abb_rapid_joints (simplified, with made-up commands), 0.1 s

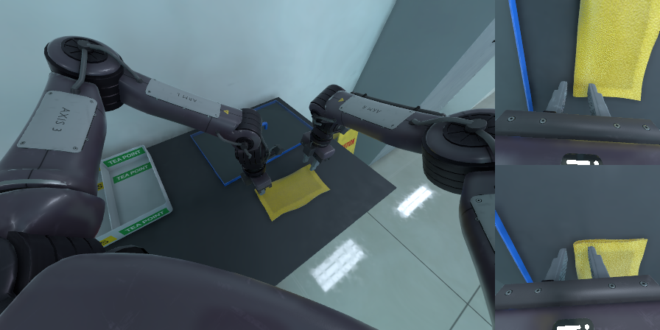R joints 96 0 -126 49 -65 27 8, 616 -65 850, 0 0 -100, -70 -71 0, 33. L joints 103 31 -121 110 -55 -2 121, 456 90 850, 12 -12 -99, -70 -71 0, 33. Torso joints 704. Base. Camera 128 24 1408, 58 19 -79, 31 -95 0
T_ROB_R: MoveAbsJ [96.0,0.0,-125.8,48.9,-65.1,27.4,7.8], v10, fine, tool0;
T_ROB_R: g_MoveTo 32.9;
T_ROB_L: MoveAbsJ [103.5,31.2,-121.0,109.6,-55.3,-2.2,121.3], v10, fine, tool0;
T_ROB_L: g_MoveTo 32.7;
Set_torso [704.5];
Set_base [0.0,0.0,0.0];

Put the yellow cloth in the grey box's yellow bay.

! wait
